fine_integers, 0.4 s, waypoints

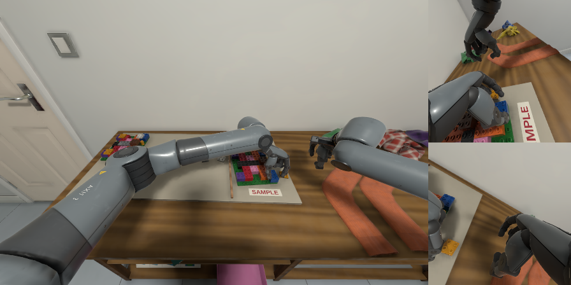R 567 -359 100, 0 0 -100, 96 -29 0, 21, tips 17 20 107, 26 72 109, 6 44 75, -13 40 66. L 529 -213 59, -25 -8 -97, -36 93 1, 21, tips 16 -20 124, 26 -72 125, 6 -44 67, -13 -41 60. Base. Head 3 38. Camera 137 4 505, 79 4 -61, 5 -100 0
56724,-35925,10046,25227,18664,27,2146,1728,2012,10721,2631,7242,10885,560,4374,7489,-1311,4022,6650,52878,-21264,5919,5254,-28337,528,2142,1613,-1984,12372,2575,-7162,12528,560,-4388,6696,-1331,-4093,5987,0,0,0,496,6560

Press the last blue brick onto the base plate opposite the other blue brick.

56751,-35832,10098,25280,18703,101,2172,1734,1964,10706,2616,7260,10890,560,4362,7479,-1332,4031,6600,54116,-22003,6919,5486,-29520,1438,2109,1613,-2073,12376,2543,-7114,12523,560,-4332,7446,-1319,-4013,6631,0,-1,5,491,6560
